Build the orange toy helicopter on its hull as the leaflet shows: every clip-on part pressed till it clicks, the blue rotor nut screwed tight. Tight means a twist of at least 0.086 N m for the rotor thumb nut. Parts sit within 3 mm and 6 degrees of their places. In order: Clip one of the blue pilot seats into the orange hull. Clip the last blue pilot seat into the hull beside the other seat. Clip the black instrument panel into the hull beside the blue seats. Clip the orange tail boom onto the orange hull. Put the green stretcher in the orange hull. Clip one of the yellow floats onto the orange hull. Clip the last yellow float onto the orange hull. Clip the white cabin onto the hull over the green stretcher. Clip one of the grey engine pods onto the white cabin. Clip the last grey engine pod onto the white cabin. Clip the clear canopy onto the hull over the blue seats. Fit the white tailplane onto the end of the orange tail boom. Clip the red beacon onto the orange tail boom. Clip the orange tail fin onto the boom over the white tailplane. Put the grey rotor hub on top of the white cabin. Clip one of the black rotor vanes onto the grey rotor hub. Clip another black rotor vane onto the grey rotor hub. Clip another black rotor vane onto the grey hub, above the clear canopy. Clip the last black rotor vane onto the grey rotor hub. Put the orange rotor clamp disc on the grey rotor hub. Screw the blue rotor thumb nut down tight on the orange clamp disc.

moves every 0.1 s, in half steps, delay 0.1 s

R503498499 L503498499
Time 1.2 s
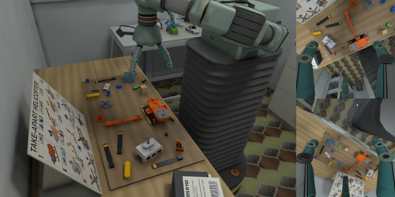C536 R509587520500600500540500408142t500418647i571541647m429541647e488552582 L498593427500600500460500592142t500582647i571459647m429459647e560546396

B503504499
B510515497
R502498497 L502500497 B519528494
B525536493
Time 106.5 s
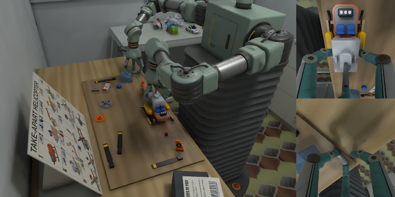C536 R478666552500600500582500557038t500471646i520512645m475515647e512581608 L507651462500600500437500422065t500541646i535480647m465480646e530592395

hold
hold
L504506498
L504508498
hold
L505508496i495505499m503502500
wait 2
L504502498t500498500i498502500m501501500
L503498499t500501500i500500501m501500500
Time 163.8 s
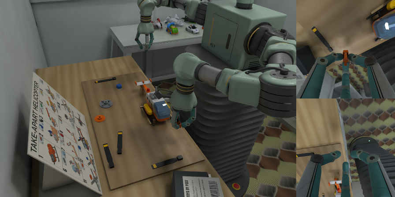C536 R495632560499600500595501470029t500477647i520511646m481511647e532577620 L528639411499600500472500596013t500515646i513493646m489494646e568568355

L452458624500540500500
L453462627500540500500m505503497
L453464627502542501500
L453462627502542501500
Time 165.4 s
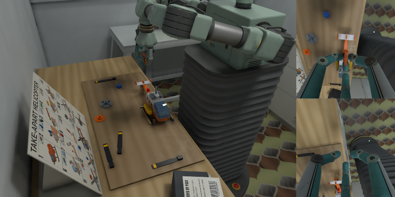C536 R495632560499600500595500470029t500477647i520511646m481511647e531577620 L495623493500600501559499581013t500515646i513493646m489494646e522554427

L492612523
L500612507i493505496
L502594501
L503572499
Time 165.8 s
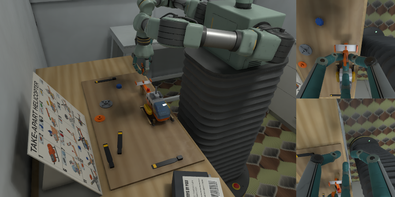C536 R494632560499600500595500470029t500477647i520511646m481511647e531577620 L494641495500600502562499578013t500515646i513492646m488494646e519566431

L504542501t501495498i494504497m503502499
Lt500496499i495504498m502502499
L504504498
L504500498i495504497
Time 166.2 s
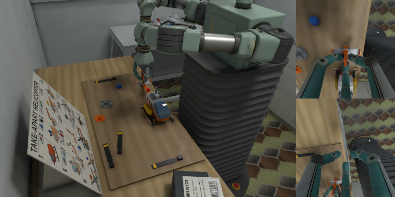C536 R495632560499600500595500470029t500477647i520511646m481511647e531577620 L494646496499600502562499578013t500515647i513492647m488494647e519570431

hold
hold
L504500498503502499500
L506502499503506499500
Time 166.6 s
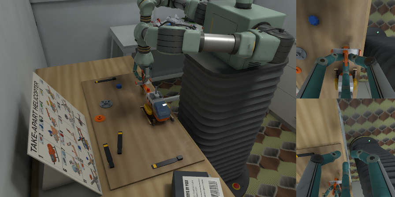C536 R494632560499600500595500470029t500477647i520511646m481511647e531577620 L494647496499600502562499578013t500515647i513492646m488494647e519570431

L506506499
L503510499
hold
L503504499501500498500
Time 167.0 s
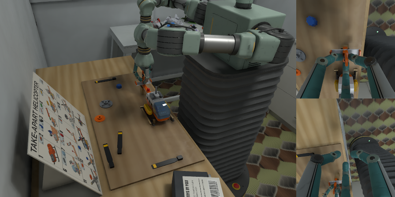C536 R495632560499600500595500470029t500477647i520511646m481511647e531577620 L494648496500600503564498577013t500515647i513492646m488494647e519572430

hold
hold
hold
Lt500495498i496505498m503501499
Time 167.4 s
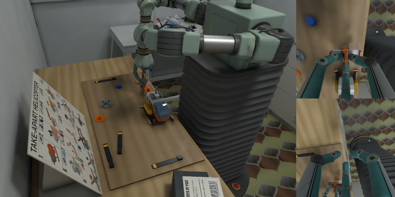C536 R494632560499600500595500470029t500477647i520511646m481511647e531577620 L494649496501600503564497577013t500515647i513492646m488494647e519572430

hold
L503506499
L503514499
L503516499
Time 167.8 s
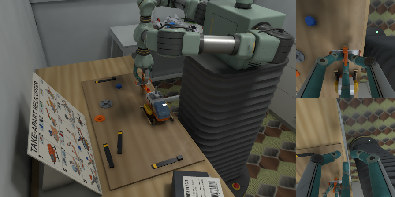C536 R495632560499600500595500470029t500477647i520511646m481511647e531577620 L494650496501600503564497577013t500515647i513492646m488493647e519573430

L503514499
Li495505497m504502498
Lt500495498m505502498
Lt500495497i495506497m505503497
hold
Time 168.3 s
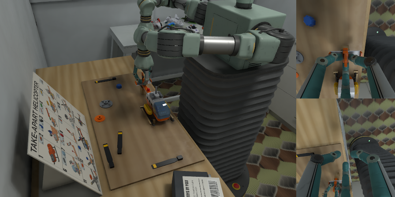C536 R495632560499600500595500470029t500477647i520511646m481511647e531577620 L494651496500600504564497577013t500515646i513493645m488494646e519573430

hold
Lm505502498
L504504498t500497499i497503499m503501499
L503500499t500499500i500500501m500500501
L503498499t500502500i501499500m499499500
L503498499t500503500i503499500m498499500
L503494499
L503486499
L504470498i502499500m499499500e500492500
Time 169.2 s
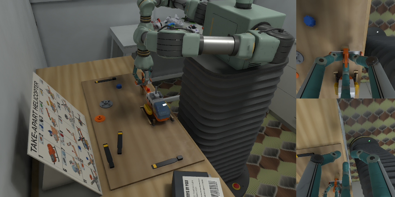C536 R494632560500600500595500470029t500477647i520511646m481511647e531577620 L494650496501600503564497577018t500518646i515491646m486492647e519573430

L504450498i501499500m497498499
L504436498m498498500
L503428499t500501501i501500501m498499500
R498500489 L503430499
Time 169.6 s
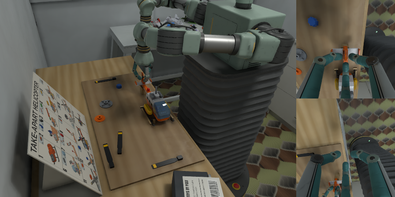C536 R495632560499600500595500470029t500477647i520511646m481511647e531577620 L494643496501600503564497577021t500518646i516491646m484491646e519568429

R491504473 L503432499
R478510450 L504428493t500501500
R469516427 L506416483500498500500
R458522408 L516420458499494502500
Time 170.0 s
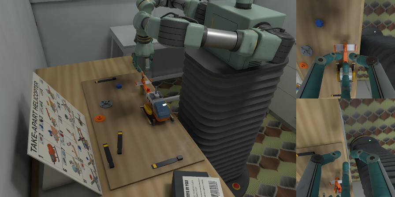C536 R492633555499600500595501470029t500477647i520511646m481511647e524576616 L494632495501600503564497577023t500519647i517491647m483491646e521560428

R451524392 L526436424499488502500
R447526384500502500500e385482401 L536466394500482500500
R446526378 L539490378500480500500
R446528378 L543510373498480499500
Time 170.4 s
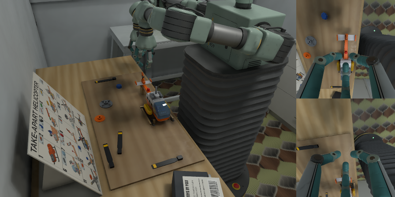C536 R483638538500600500595500470029t500477647i520511646m481511647e505573601 L498622483500600503558498581023t500520647i517491647m483491646e524554413

R444528380500500500500 L544520371498480499500e540518380
R444530380 L544522374498480499500
R444528380 L543524373498480499500
R446528378 L543522373498480499500
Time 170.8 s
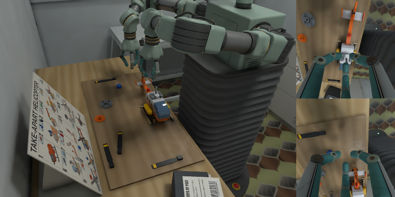C536 R474643519501600501595500470029t500477647i520511646m481511647e491575583 L504626462499600503549498587023t500520647i517491647m483491646e532556394

R446528378 L544522371498478499500
R446528378 L544524371497478501500
R444528380 L544524371497478501500
R443528379 L543524373498480499500
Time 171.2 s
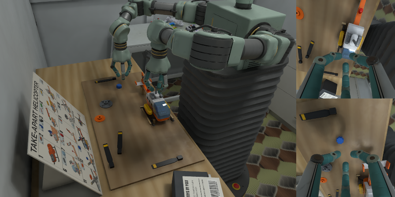C536 R464648499501600501595499470029t500477647i520511646m481511647e482578563 L510630441499600502538499593023t500520647i517491647m483491646e544559376

R444528380 L543522373498480499500
R447528384 L543522373498480499500
R451526392 L543522373498480499500
R461528410 L542522377498480499500
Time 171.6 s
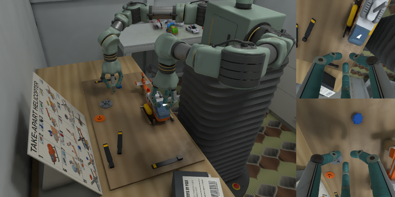C536 R454653479501600501595499470029t500477647i520511646m481511647e479582541 L517634420499600501527499596023t500520647i517491647m483491646e560561362

R472530436 L539522385497482501500
R484526463 L532524406497484501500
R493518486 L524528434
L515526462498494499500
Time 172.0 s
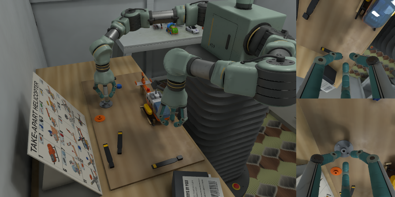C536 R449658469501600501595500470029t500477647i520511646m481511647e479585531 L522638401499600501517500599023t500520647i517491647m483491646e573564353

hold
hold
L500500500
hold
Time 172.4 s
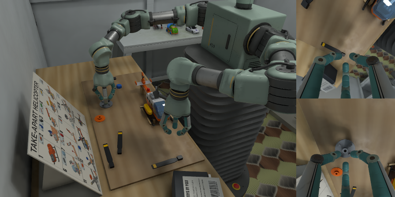C536 R449659469500600501595500470029t500477647i520511646m481511647e479585531 L524641398500600500515500599023t500520647i517491647m483491646e575565352

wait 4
R501498506 L501498506
hold
hold
L501496503
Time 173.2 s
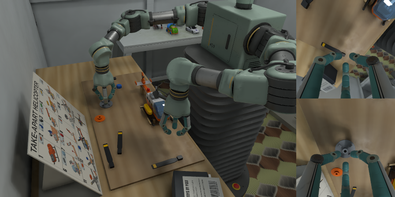C536 R449659469500600501595500470029t500477647i520511646m481511647e479585531 L523641398500600500515500599023t500520647i517491647m483491646e575566353

hold
hold
R502510501500504500500
R500524500500506500500
R500530500
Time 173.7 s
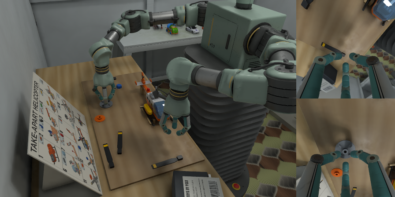C536 R449661469500600501595500468029t500477647i520511646m481511647e479586531 L523641398500600500515500599023t500520647i517491647m483491646e575565353

R500526500
R501516503
hold
hold
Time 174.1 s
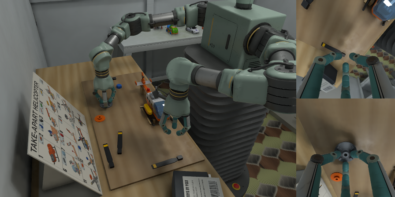C536 R448665469500600501594500467029t500477647i520511646m481511647e479589530 L523641398500600500515500599023t500520647i517491647m483491646e575565353

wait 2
Rt500508500i493496500m507496500
Rt500502499i498499499m502499499
Rt500505498i494497497m506496497
Rt500504498i495497497m506497497
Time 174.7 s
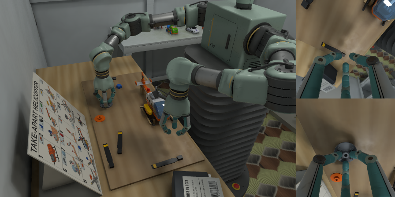C536 R448665469500600501594500467021t500481646i516510646m484509646e479589530 L523641398500600500515500599023t500520647i517491647m483491646e575565353

hold
Ri497497500m502499500
hold
hold
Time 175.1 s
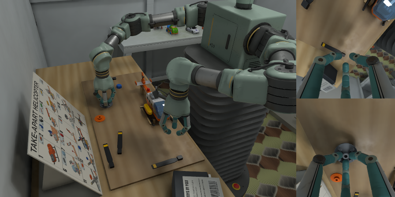C536 R448665469500600501594500467015t500483646i514510646m489507644e479589530 L523641398500600500515500599023t500520647i517491647m483491646e575565353

Ri497496498
Rm501499500
Li500499500
Ri497496498 Lt500509503i508495503m492495503
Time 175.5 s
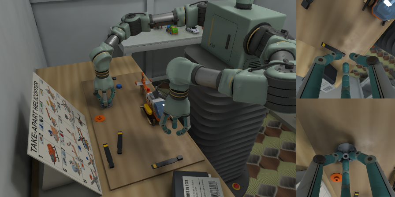C536 R448665469500600501594500467015t500483646i514510646m489506644e479589530 L523641398500600500515500599023t500520647i517491647m483491646e575565353

Lt500529506i525485506m475485506
Lt500545503i540477503m461477503
Lt500546497i542476497m456475497
Lt500533494i531482494m468482494
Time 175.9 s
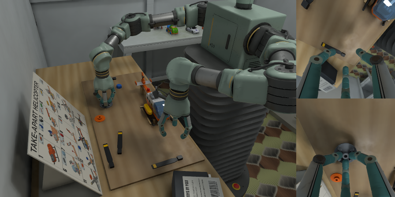C536 R448665469500600501594500467014t500483646i514509646m490506644e479589530 L523641398500600500515500599094t500557652i547473652m453473652e575565353

Lm483490495
Ri498495498 Lt500508498
hold
Lt500501500
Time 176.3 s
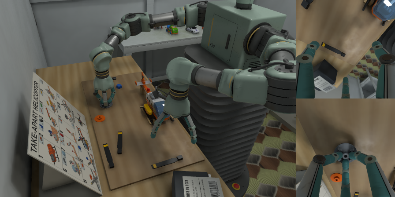C536 R448665469500600501594500467014t500483646i514509646m490506644e479589530 L523641398500600500515500599142t500582647i570459647m430459647e575565353

R502494501 Lt500494500i497502500m503502500
R506484502 L503502499t500487500i490506500m510506500
R513472499500504500500 L503504499t500488500i490506500m510506500
R531458496500508500500 L504508498t500491500i491505500m509505500
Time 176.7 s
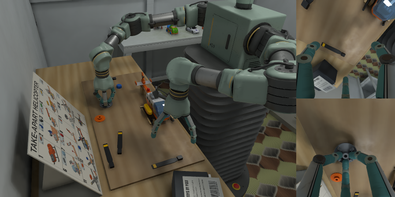C536 R449664469500600501594500467015t500483646i514509646m490506644e479588531 L523642398500600500515500599130t500573647i563464647m437463647e575566353

R550448492500514500500 L504508498499500502500t500494500i491505500m509505500
R576436490500520500500 L505508496t500495500i491505500m509505500
R595428486499526497500 L505508496t500495500i491505500m509505500
R606422483499530497500 L503508495t500494500i491505500m509505500
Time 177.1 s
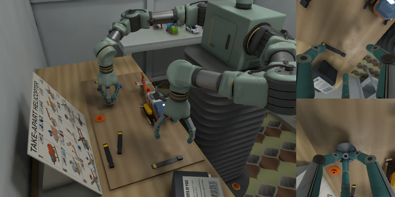C536 R457656467500600501591500459015t500483646i514509646m490506644e479583534 L524643397499600500515500599107t500564647i552470647m448470647e575567352

R609420483501530498500 L502508497499498502500t500493500i490506500m509506500
R610420481501530498500 L502510497t500492500i490506500m510506500
R610420481501530498500 L503512495t500492500i490506496m510506497
R612420482499530497500 L504514493t500492500i490506491m510506492
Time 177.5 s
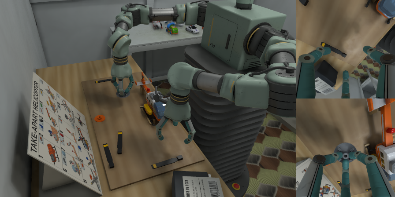C536 R475643464501600500583500444015t500483646i514509646m490506644e478577533 L524645396499600499514501599084t500555647i541477647m459476647e576568352

R611420484501530496500 L504516493499500502500t500492499i489506486m510506488
R611420484501530496500 L504516493t500489496i490506490m510506489
R609424483502532497500 L504516493t500488492i490506495m510505494
R606442483501530498500 L504516493499500502500t500489489i491505498m509505497
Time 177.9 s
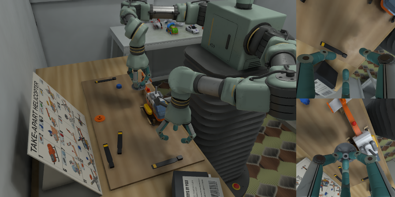C536 R493630460502600500572499431015t500483646i514509646m490506644e479572528 L524648395498600499514501599054t500542644i527485633m473484634e577570351

R596466484501526498500 L504518493t500488490i495503499m506503499
R570500491501518498500 L504518493501500503500t500490494i496502500m505503500
R538522496 L503518492t500493497i498501500m503502500
R516526501 L503516492499500502500t500495499
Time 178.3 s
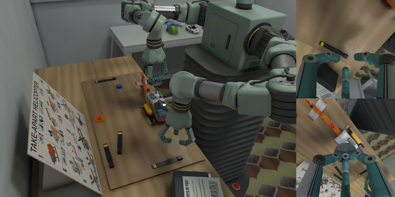C536 R507626457502600500562499421015t500483646i514509646m490506644e480572522 L525651393497600499514501599033t500528633i520489633m480489633e578572351

R505516503498502499500 L504516493499500502500t500496500
L504516493498500503500t500496500
L504516493t500497500
L504516493
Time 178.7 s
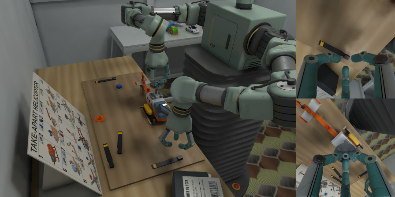C536 R508629457503600500561498421015t500483646i514509646m490506644e480574522 L525655391496600499514502599028t500523633i519489633m482489633e579574350

L504518493
L504518493499500502500
L504516493
L504514493
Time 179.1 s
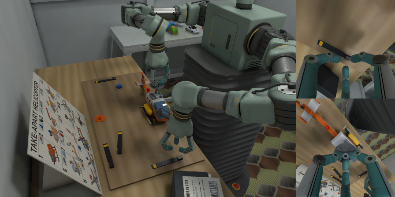C536 R508629457503600500561498421015t500483646i514509646m490506644e480574522 L526658390495600498514502599027t500522633i519489633m482489633e580575350

L503512495499500502500
L503512495
L502510497
L502508497
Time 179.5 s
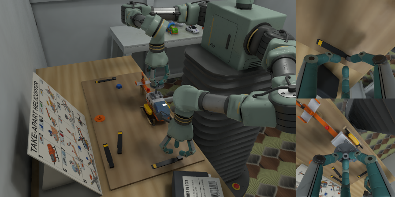C536 R508629457503600500561498421015t500483646i514509646m490506644e480574522 L526661389494600498514503599027t500522633i519489633m482489633e581577349

L501506498499500502500
L503506499
L503506499
L504506498
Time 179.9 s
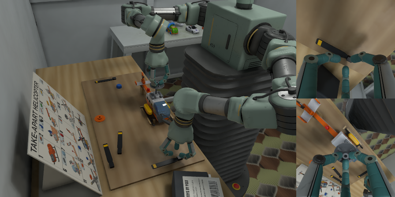C536 R508629457503600500561498421015t500483646i514509646m490506644e480574522 L526662388494600498514503599027t500522633i519489633m482489633e581578349

L504506498
L503504499
hold
hold
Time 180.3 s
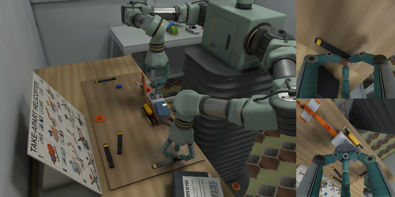C536 R508629457503600500561498421015t500483646i514509646m490506644e480574522 L526664387494600498514503599027t500522633i519489633m482489633e582578349

hold
R499498502 L502512501
R498500499 L503524499501500503500
R498502499 L503530499
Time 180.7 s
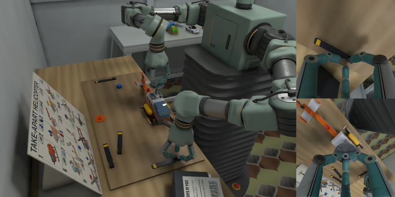C536 R508629457503600500561498421015t500483646i514509646m490506644e480574522 L526665387494600498514503599027t500522633i519489633m482489633e582579349

L502526501
R499506502
R501508503 L501506503
hold
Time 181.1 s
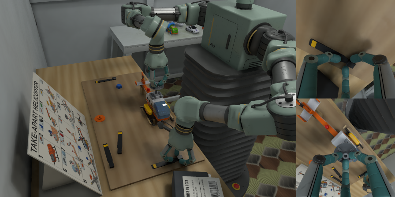C536 R508630457503600500561498421015t500483646i514509646m490506644e480575522 L526669387493600498514503599027t500522633i519489633m482489633e582582349

hold
hold
hold
R501510503 Lt500496500i496502500m505503500
R501522503
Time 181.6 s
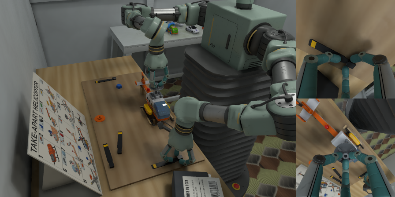C536 R508630457503600500561498421015t500483646i514509646m490506644e480576522 L526669387493600498514503599027t500521633i519489633m482490633e582582349

R501534503 Lt500496500i496503500m505503500
R502538504 Lt500496500i496503500m504502500
R501534503 Lt500500499i499501499m502501498
R502528501 Lt500499498i497501497m504503496
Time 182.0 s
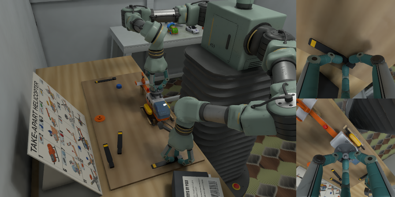C536 R508636457503600500561498421015t500483646i514509646m490506644e480580522 L526669387493600498514503599017t500517633i514492633m486491634e582582349

Li498501498
Lt500497499i498501499m503504498
R502500504
hold
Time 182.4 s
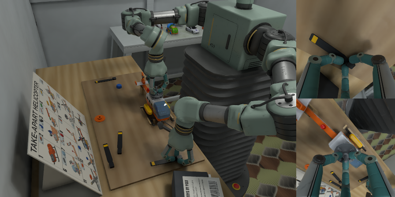C536 R508639457503600500561498421015t500483646i514509646m490506644e480581522 L526669387493600498514503599015t500518632i512493630m487491632e582582349

hold
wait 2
Ri498496499
R502498501t500501500i499499500
Rt500499500i501500500m499500500
